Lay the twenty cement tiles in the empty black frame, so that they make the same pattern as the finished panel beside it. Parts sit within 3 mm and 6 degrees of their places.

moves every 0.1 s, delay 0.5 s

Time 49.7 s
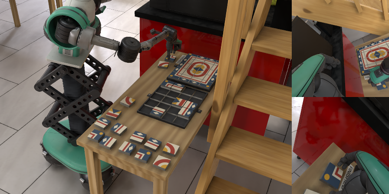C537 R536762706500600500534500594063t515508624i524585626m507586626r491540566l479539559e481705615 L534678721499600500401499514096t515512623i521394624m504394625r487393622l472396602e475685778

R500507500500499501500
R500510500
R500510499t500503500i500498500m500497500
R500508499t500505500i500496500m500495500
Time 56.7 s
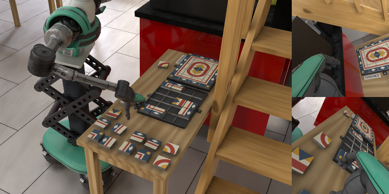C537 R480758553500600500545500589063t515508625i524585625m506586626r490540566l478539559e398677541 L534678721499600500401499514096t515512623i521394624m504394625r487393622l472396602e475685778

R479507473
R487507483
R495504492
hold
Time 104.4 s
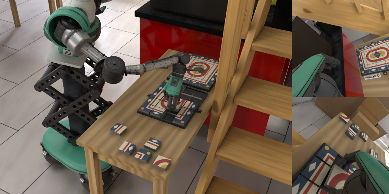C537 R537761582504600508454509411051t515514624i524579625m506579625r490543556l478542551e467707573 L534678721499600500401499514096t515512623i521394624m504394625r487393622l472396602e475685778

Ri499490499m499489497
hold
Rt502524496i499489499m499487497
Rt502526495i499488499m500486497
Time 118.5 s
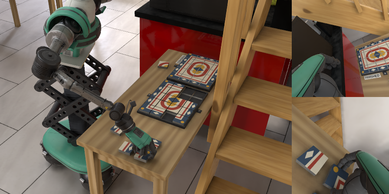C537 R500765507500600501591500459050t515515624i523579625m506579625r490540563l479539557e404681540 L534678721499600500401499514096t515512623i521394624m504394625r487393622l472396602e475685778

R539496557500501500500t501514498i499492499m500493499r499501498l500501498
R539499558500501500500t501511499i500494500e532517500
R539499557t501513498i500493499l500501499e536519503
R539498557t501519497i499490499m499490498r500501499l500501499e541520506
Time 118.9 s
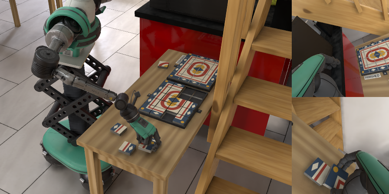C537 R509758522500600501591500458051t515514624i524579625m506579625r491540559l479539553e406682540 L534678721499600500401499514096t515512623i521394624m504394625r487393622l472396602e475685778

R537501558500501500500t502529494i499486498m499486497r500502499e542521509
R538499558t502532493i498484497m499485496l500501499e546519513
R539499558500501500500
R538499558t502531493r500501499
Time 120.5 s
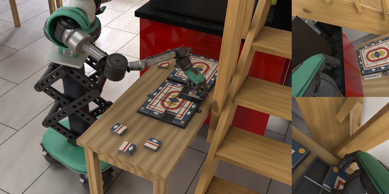C537 R566760611499600500589501454051t515513624i523579626m506579625r490543556l478542551e471705577 L534678721499600500401499514096t515512623i521394624m504394625r487393622l472396602e475685778

hold
hold
hold
hold
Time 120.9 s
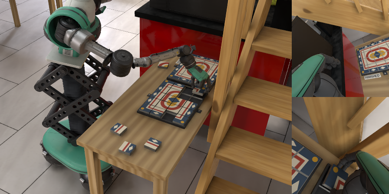C537 R570762616500600500589501454051t515513624i524579625m507579625r490543556l478542551e474705583 L534678721499600500401499514096t515512623i521394624m504394625r487393622l472396602e475685778

R500501500500501500500
R501503500499502500500
R501506500
R500509500
R499509500
R499507501
R500503501
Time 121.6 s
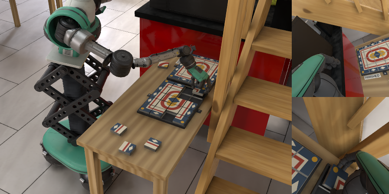C537 R570762616500600500589500454051t515513624i524579625m507579625r490543556l478542551e474706584 L534678721499600500401499514096t515512623i521394624m504394625r487393622l472396602e475685778

hold
Rt503524496m499488498
hold
hold
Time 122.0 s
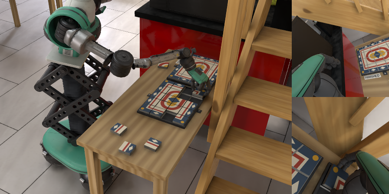C537 R570766616500600499588500453051t515513624i524579625m507579625r490543556l478542551e474707585 L534678721499600500401499514096t515512623i521394624m504394625r487393622l472396602e475685778

hold
R500500500t501512499i500494500m500494499
Rt499500500i500499500m500499500
Rt500499500i500501500m500501500
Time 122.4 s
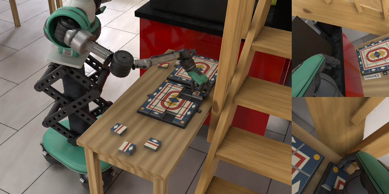C537 R570766616500600499588500453051t515514624i524579625m506579625r490543556l478542551e474707585 L534678721499600500401499514096t515512623i521394624m504394625r487393622l472396602e475685778

R499498500t500499500i500502500m500502500
R499491500t500499500i500502500m500502500
R498483499t500498500i500503500m500503500
R493479496t500496500i500504500m500504500r500499504l500499503
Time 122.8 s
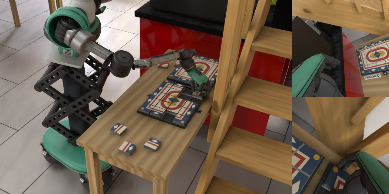C537 R570767616500600500588500453052t515512624i524580626m506580626r490543556l478542551e474707585 L534678721499600500401499514096t515512623i521394624m504394625r487393622l472396602e475685778

R485482490500501500500t500497500
R471486480r500498507l501498506
R458491472501501500500e469496455
R449495466501501500500r499500503l500500503
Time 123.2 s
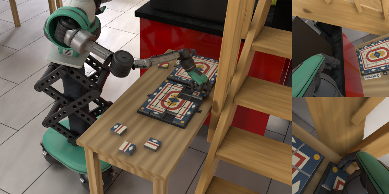C537 R570764616500600500588500453056t515511624i524582626m506582626r490543556l478542551e474706584 L534678721499600500401499514096t515512623i521394624m504394625r487393622l472396602e475685778

R446498465500502501500r500500502l500500502
R446501465r500500502l500500502
R447501465500501501500t500501500
R446501464500501501500r500500502
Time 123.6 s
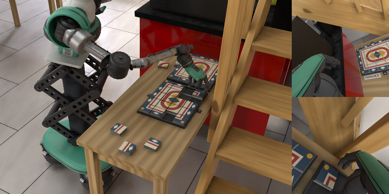C537 R562758610500600499588499452063t515508625i524585626m506585626r490541562l479540556e466705571 L534678721499600500401499514096t515512623i521394624m504394625r487393622l472396602e475685778

R446500464
R446500464501501501500
R446500465501502501500
R446501465
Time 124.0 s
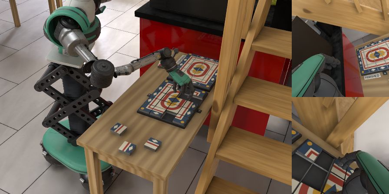C537 R538757594501600500587499450063t515508624i524585626m506585626r490541565l479539559e448703554 L534678721499600500401499514096t515512623i521394624m504394625r487393622l472396602e475685778

R447502465500501501500
R447504465500501501500
R446506465500502500500
R446507465e447462510
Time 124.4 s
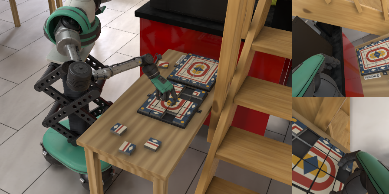C537 R516757579500600501586500448062t515508624i524585626m506585626r490541566l479539559e425695543 L534678721499600500401499514096t515512623i521394624m504394625r487393622l472396602e475685778

R447507466500501501500
R454507469500501501500
R461507474
R473508482
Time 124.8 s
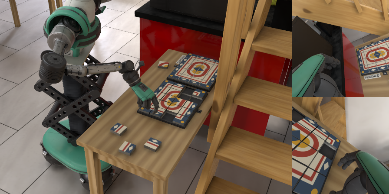C537 R495758565500600500585500447062t515508624i524585626m506585626r490541566l479539559e402679541 L534678721499600500401499514096t515512623i521394624m504394625r487393622l472396602e475685778

R483507489500501500500
R492505494
hold
hold
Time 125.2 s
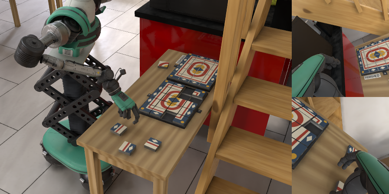C537 R476761552500600501584500445062t515508624i524585626m506585626r490541566l479539559e386667546 L534678721499600500401499514096t515512623i521394624m504394625r487393622l472396602e475685778

hold
R501502501
R501505501501499501500
R501509501
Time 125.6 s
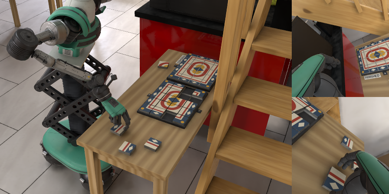C537 R471763549500600501583500445062t515508624i524585626m506585626r490541566l479539559e383664548 L534678721499600500401499514096t515512623i521394624m504394625r487393622l472396602e475685778

R501511500t500502500i500498500m500497500
R500509500t500505500i500496500m500495500
R500505500m500495500
Rt500504500i500495500m500494500
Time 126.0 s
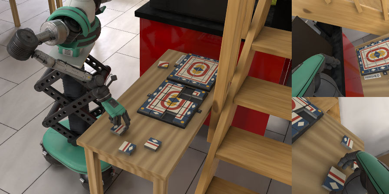C537 R471764549500600501584501445062t515508624i524585626m506585626r490541566l479539559e384665547 L534678721499600500401499514096t515512623i521394624m504394625r487393622l472396602e475685778

Rt500499500i500495500m500499500
R499499500t501507500i500497500m500496499
R499497500t502524496i499491499m500489497r500500497l500500498
R500491500t503539490i498484497m499483495
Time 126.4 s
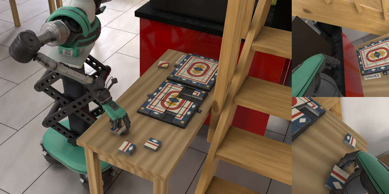C537 R472768549499600502584502445055t515512625i524582626m506581626r490541566l479539559e386667546 L534678721499600500401499514096t515512623i521394624m504394625r487393622l472396602e475685778

R501484501t503541488i498480496m499480494r500500497l501500497
R505480502500496500500i498479496m499478494r500500497
R512481504500489499500t503536490i499480496m500480494r500500497l501501498
R525483509501479499500t502531492i499483497m500483495r500500497l501501498
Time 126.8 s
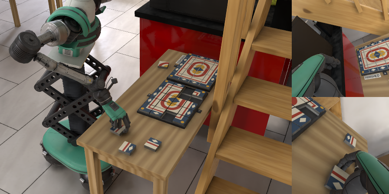C537 R472767549499600502584502445051t515514624i524580626m506580625r490541565l478539558e385667546 L534678721499600500401499514096t515512623i521394624m504394625r487393622l472396602e475685778

R534486512502470499500t501524495i499487498m500487497r500500497l500500498
R537491513502468498500t501518497i499491499m500490498l500500498
R536496512502470497500t500513498i499493499m500492498r500501497l500500498
R534499512502471497500t500510499i500495500m500494499l500501498
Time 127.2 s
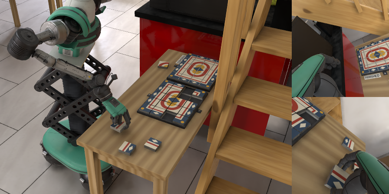C537 R474761550499600502587501451050t515515625i523580626m506579625r490541562l479540556e384663548 L534678721499600500401499514096t515512623i521394624m504394625r487393622l472396602e475685778

R532499511501472497500
R531499511501473497500t501518498i500492499m500491498r499501499l500501499
R533499512501472497500t502527495i499488498m500487497
R538499514501467496500t502531493i498486497m499485496
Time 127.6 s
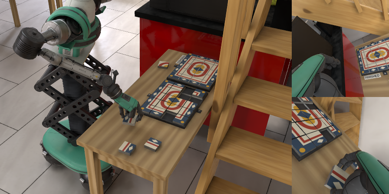C537 R490757556501600505600499495051t515513624i524579625m506579625r490541558l479540553e393663545 L534678721499600500401499514096t515512623i521394624m504394625r487393622l472396602e475685778

R542499515501463495500r500501499
R544501516501461495500t502529494i499487498
R542503515501464495500t502527494
R536506514500469495500t502525495i499488499m500487497
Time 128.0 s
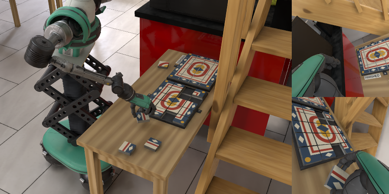C537 R501757560502600506596496528051t515513624i524579626m507579626r490542557l478541551e402674541 L534678721499600500401499514096t515512623i521394624m504394625r487393622l472396602e475685778

R528507511500475496500t502523496i499489499m500488497
R518507508499483497500t502522496
R510505504499491498500t501520497i499490499m500489498
hold
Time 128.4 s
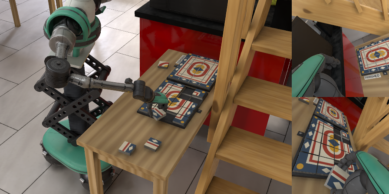C537 R519758566504599510569490572050t515514624i524579625m506579625r490543556l478541551e420697542 L534678721499600500401499514096t515512623i521394624m504394625r487393622l472396602e475685778

R500500500500499500500
Rt501520497
hold
hold
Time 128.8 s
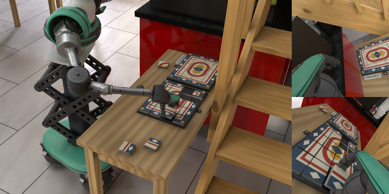C537 R527761570506599511547487587051t515514624i524579626m506579626r490543556l478541551e434706548 L534678721499600500401499514096t515512623i521394624m504394625r487393622l472396602e475685778

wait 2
R500502501499500498500
R499505501498499496500
R499507501
R499507500
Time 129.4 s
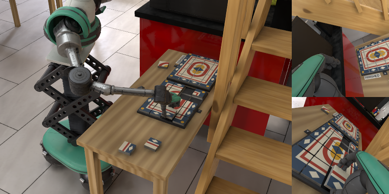C537 R527761570506599512546487588051t515513624i523579626m506579626r490543556l478541551e434707548 L534678721499600500401499514096t515512623i521394624m504394625r487393622l472396602e475685778

R500507500
R500505501
hold
hold
hold
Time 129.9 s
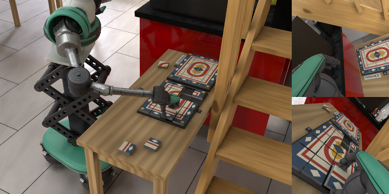C537 R527764570509599510545487588051t515513624i523579626m506579626r490543556l478541551e433707548 L534678721499600500401499514096t515512623i521394624m504394625r487393622l472396602e475685778

hold
R500500499t500516498i500493499m500492498
Rt500505500i500498500m500497500
Rt500499500i500501500m500501500
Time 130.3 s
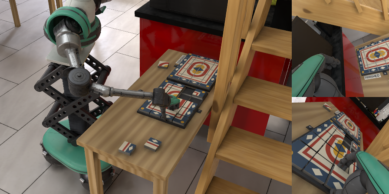C537 R527765570509599510545487588051t515513624i523579626m506579626r490543556l478541551e433708549 L534678721499600500401499514096t515512623i521394624m504394625r487393622l472396602e475685778

R500498500t500499500i500502500
R499491500t500499500i500502500m500502500
R499483499t500498500i500502500m500502500
R497480493t500496500i500505500m500506500r500499502l500499502
R494482485499501501500i500504500r500498506l500498505
R488489470498502502500t500498500m500503500r500499505
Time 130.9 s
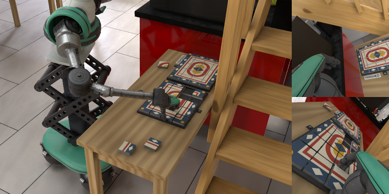C537 R527765570509599510545487588054t515511625i524580626m506580626r490543556l478541551e433708549 L534678721499600500401499514096t515512623i521394624m504394625r487393622l472396602e475685778

R483496457498502503500r500499503
R479503448497501503500r500500502l501500502
R479506447497501503500t500501500r500500502
R478507446497502504500r500500502l501500502
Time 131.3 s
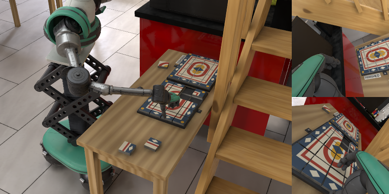C537 R526758567509599509545488588062t515508625i524585626m506585626r490541559l478540553e432705547 L534678721499600500401499514096t515512623i521394624m504394625r487393622l472396602e475685778

R479507447497502504500r500500502l500500502e504495500
R481507453497502503500r500500502e507495500
R485507461497501503500l500500501
R489507473r500499501
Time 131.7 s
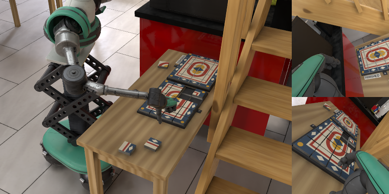C537 R520758550506600506547492588063t515507625i524585626m506586626r490541562l478539557e429703545 L534678721499600500401499514096t515512623i521394624m504394625r487393622l472396602e475685778

R494507484498500501500r500499501
R497504493
hold
hold
